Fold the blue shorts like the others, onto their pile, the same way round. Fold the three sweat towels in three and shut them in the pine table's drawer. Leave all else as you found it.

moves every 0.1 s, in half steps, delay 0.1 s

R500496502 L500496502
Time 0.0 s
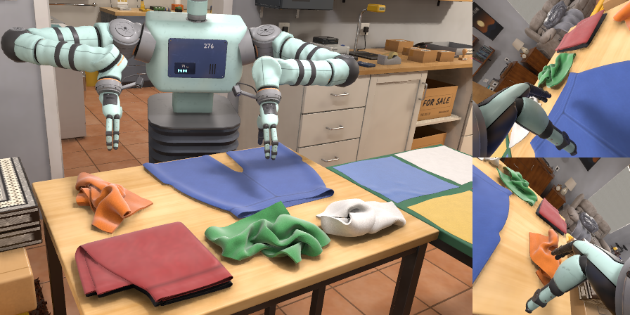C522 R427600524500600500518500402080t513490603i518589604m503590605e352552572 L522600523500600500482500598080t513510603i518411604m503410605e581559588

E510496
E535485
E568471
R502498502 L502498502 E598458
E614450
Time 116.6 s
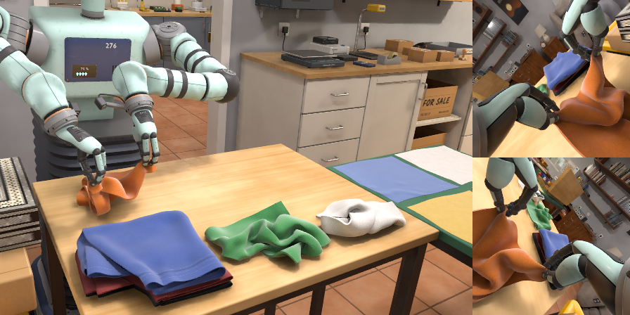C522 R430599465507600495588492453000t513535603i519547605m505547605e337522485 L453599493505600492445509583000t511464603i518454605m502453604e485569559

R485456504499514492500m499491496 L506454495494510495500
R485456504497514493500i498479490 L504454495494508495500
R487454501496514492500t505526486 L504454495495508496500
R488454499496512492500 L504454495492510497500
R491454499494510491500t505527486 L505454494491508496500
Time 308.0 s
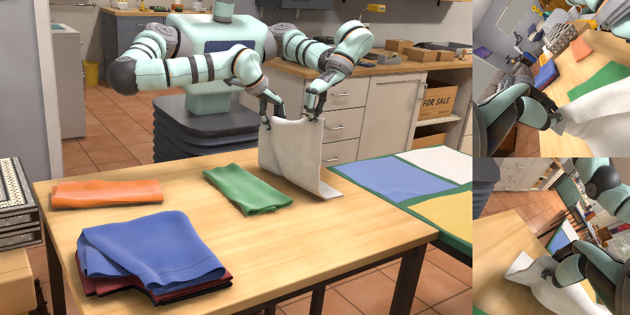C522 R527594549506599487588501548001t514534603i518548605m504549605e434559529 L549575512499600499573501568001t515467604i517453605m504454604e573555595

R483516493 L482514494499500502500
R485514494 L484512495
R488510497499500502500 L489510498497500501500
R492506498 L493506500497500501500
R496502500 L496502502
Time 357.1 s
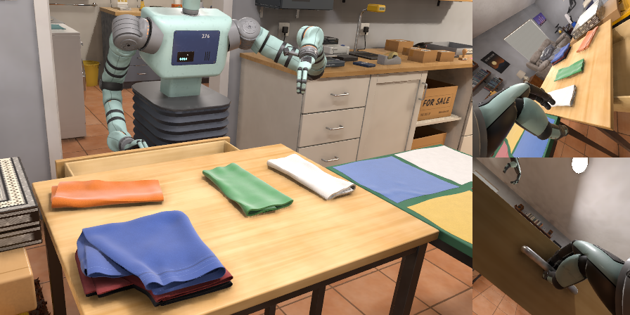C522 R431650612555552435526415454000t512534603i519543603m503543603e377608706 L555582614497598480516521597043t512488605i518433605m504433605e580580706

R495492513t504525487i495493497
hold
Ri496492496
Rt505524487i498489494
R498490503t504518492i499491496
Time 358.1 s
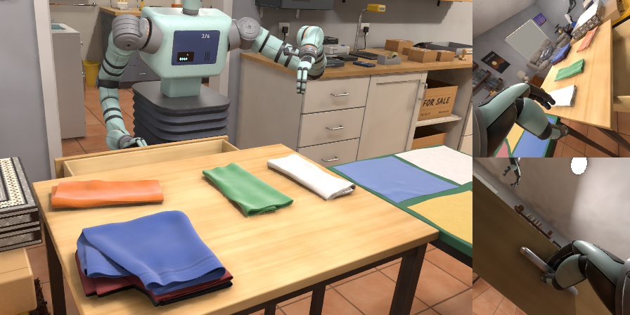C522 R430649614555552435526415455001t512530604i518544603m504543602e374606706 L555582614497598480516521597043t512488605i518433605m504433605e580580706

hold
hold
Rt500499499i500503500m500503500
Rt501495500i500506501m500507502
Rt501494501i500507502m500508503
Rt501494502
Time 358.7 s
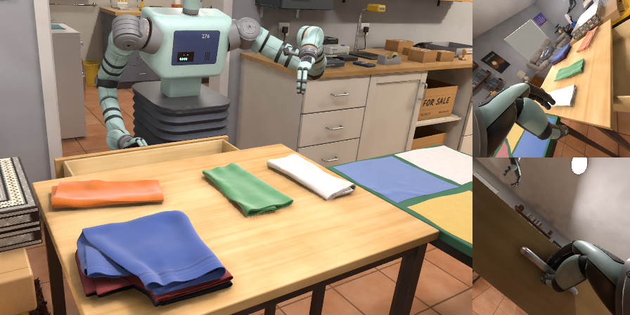C522 R430649614555552435527415455008t512528603i518549603m504548602e373606706 L555582614497598480516521597043t512488605i518433605m504433605e580580706

Rt500495501i500506501m500506501
Rt500496501i500505501m500505501
R499500502t500497500
Rm500502500
hold
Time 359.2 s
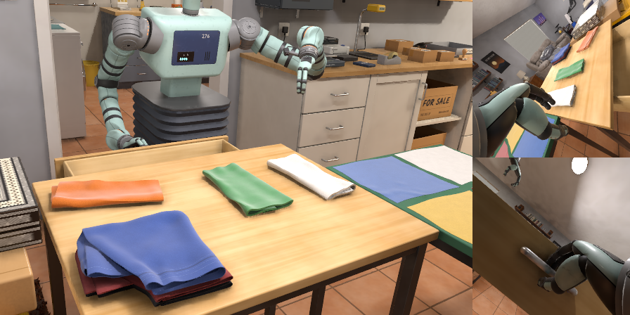C522 R430650614555552435527415454024t513521604i518558606m504558605e373606706 L555582614497598480516521597043t512488605i518433605m504433605e580580706

hold
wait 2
R485488517e483484509
R473476530t500499500i500502499m500501500e468466516
R474462529497494501500
R478450517495486501500t500498500i500503499m500503500
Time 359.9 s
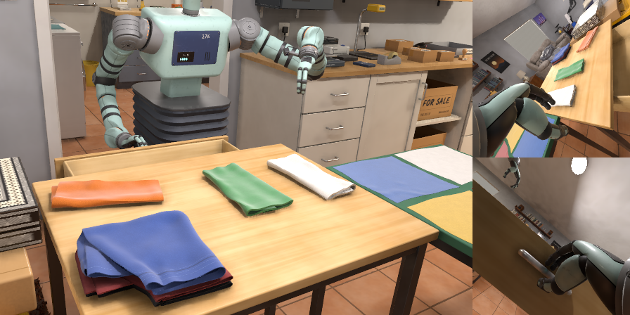C522 R427647618555552435527415454026t513520604i518558606m504559605e369602708 L555582614497598480516521597043t512488605i518433605m504433605e580580706

R483442509491480499500t500497500i499502500
R488436500489476498500t500496500i499503500m500503500
R492436498489474498500m500502500
R498440496490474501500t500497500i500503500m500503500 Lt500501500m500499500
R506448485496480502500 L499498502500502500500
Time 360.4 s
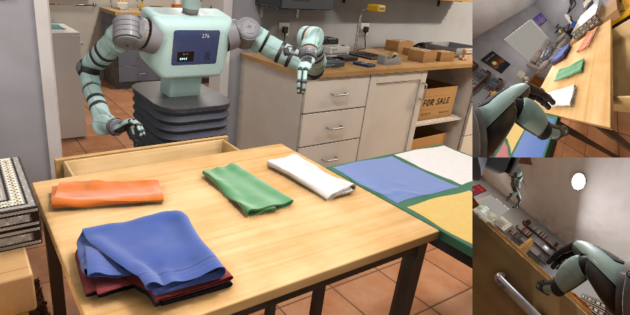C522 R424632620566548443535412466033t512516604i517562605m504562605e354592703 L555582614497598480516521597043t512488605i518433605m504433605e580580706

R521454468501488503500t500497500i500503500m500503500 L502500501501504498500t500502500i500499500
R536460447502490504500 L506502501501506498500
R547462432501492505500t500497500i500503500m500503500 L507502500502506501500i500498500m500499500
R552466431503494506500t500497500 L507502500502506501500
R556468436507496509500i500502500m500502500 L506502501501506498500t500501500m500498500
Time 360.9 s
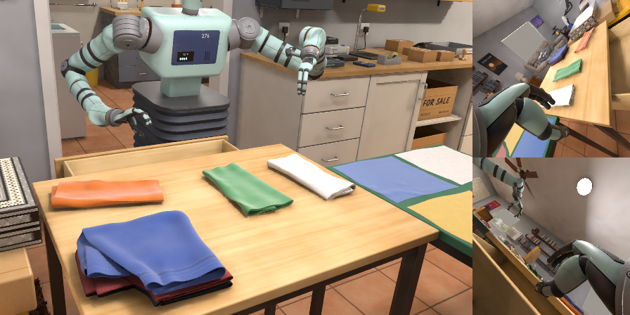C522 R431620609572551452543414472040t512513604i517566605m504566605e346593687 L556583614496598481519520596046t512490605i518432605m504432605e579580706

R558468444509500512500t500498500i500502500m500502500 L506504501501506498500
R558470448510504515500t500498500i500502500m500502500 L506502501501506498500t500502500i500499500
R562470453511506516500 L508502502503508499500m500499500
R567470453513506517500t501498500i500502500m500502500 L509504501503508499500i500498500m500499500
R569474454512506519500 L507504500500506500500m500499500
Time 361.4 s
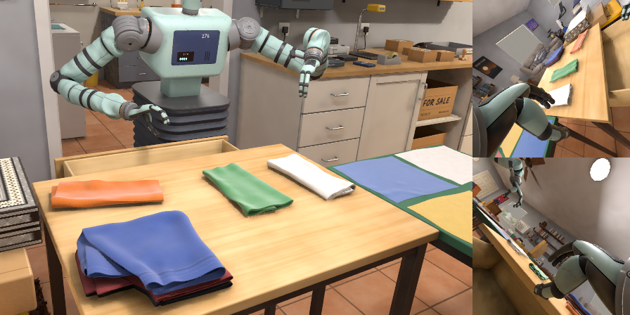C522 R448613593565563457552422465046t512510604i517569605m504569605e346599659 L558584614496598483526518595049t512492605i518430605m504430605e579580706

R569476457512506519500t500498500i500502500m500502500 L507504500500506500500t501502500i500498500m500498500
R571476463510504518500t500498500 L508504502503508499500
R573480466510504518500i500502500m500502500 L508504502503508499500
R574484469513506517500 L508502502501506498500t500501500
R575486472514508515500e589506408 L506502501501506498500t500501500i500499500m500499500
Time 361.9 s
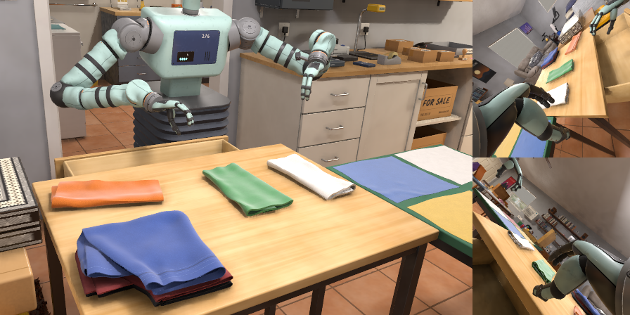C522 R467608582551577462562436454051t513507604i518571605m504571605e359601628 L561587614495599485532516593053t513493605i518428605m504428605e579580706

R577486476514508515500e598506421 L507502500501506498500
R579486477514508515500 L507504500502508501500t500502500i500498500m500498500
R579486479514508515500 L506502501502508501500
R580488482512508514500 L506502501501506498500
R584490484512510514500 L506502501501506498500m500499500
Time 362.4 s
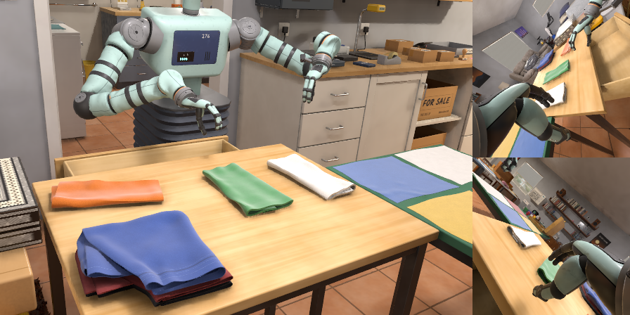C522 R488606574536588470566453442052t513507604i518572605m504572605e387603609 L563588613494599487539515591056t513495605i518426605m504426605e579580705

R583490486512510514500 L506502501501506498500t500501500i500499500m500499500
R583490489512508514500 L506502501501506498500
R583492489512508514500 L504502500503506499500t500502500i500498500m500499500
R581494489515510514500 L504502500502506501500m500499500
R579496491515512514500 L504504500500506500500m500498500
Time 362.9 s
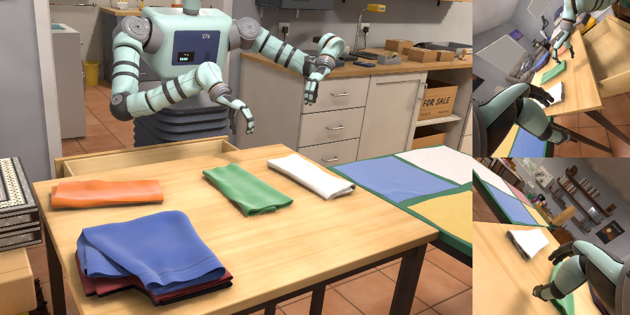C522 R511605570521595479566470431052t513507604i518572605m504572605e418599602 L565590613495599489544513589058t513496605i518425606m504425605e579580704

R579500491515512514500 L504504500501506498500
R578504493517512515500 L504502500501506498500t500501500i500499500
R570508495518512513500 L504502500503506499500
R561510499515512511500 L503502502503506499500t500501500
R547510500510508506500
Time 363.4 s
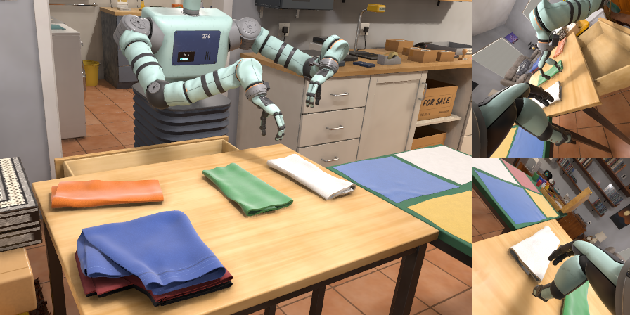C522 R532606568505600494561492421052t513507604i518572605m504572605e446587604 L567592613494599490549511586062t513498605i518423606m504423605e579580702

R531506499507506504500 L498496499500502500500
R513502501503504502500 L498496499
hold
hold
hold
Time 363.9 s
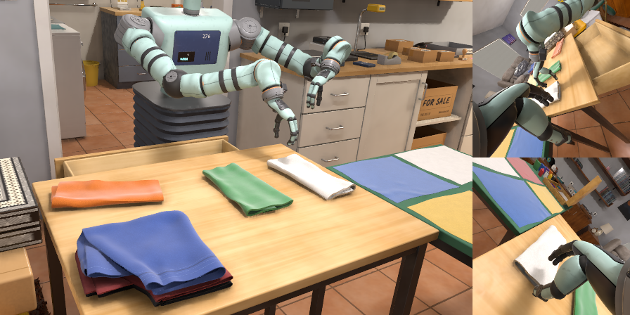C522 R540608569500600500557500418052t513507604i518572605m504572605e455580607 L568592613494599491551511585062t513498605i518423606m504423605e579580702

R497498501
hold
L497498501
hold
hold
hold
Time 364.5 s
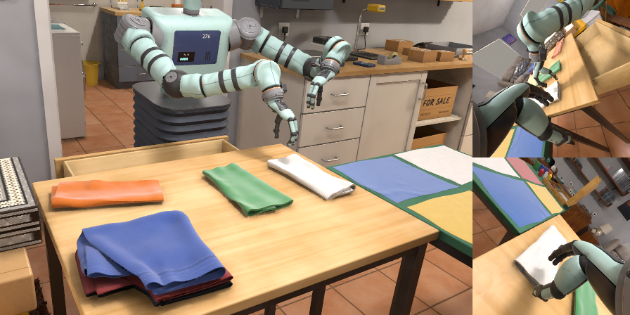C522 R540608569500600499557500418052t513507604i518572605m504572605e455580607 L568592613494599491551511585062t513498605i518423606m504423605e579580702

B504500500
L497496501 B515500501
B526500501
B530499501
B524499501
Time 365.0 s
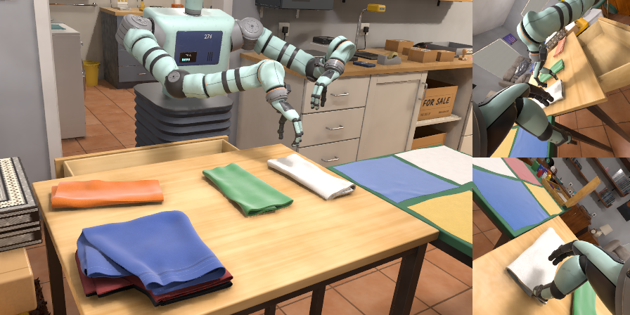C522 R544608562500600499557499418052t513507604i518572605m504572605e459580602 L572592607494599491551511585062t513498605i518423606m504423605e581580696

hold
hold
hold
hold
hold
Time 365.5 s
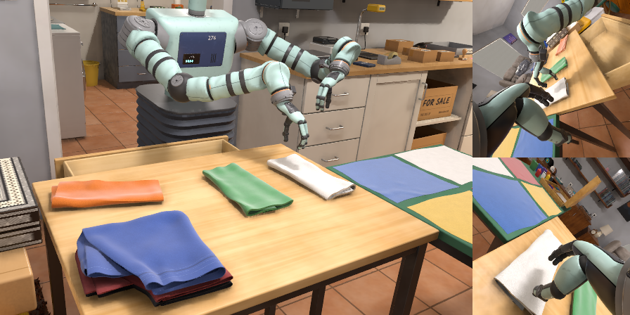C522 R546607560501600499557499418052t513507604i518572605m504572605e461581596 L573591604495599490551511585062t513498605i518423606m504423605e585579692

hold
hold
hold
hold
hold
